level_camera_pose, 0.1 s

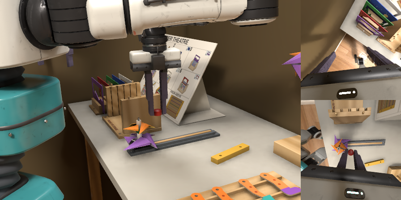R 7 296 857, 0 100 1, 98 -1 21, 23. L -364 213 1202, 0 100 0, 91 0 -42, 128. Base. Camera 416, -1 30 95, 100 4 0
R502574464500600501598499521023 L409553551500600500591500458128 B500500500

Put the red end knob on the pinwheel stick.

R492571462500600500592500540019
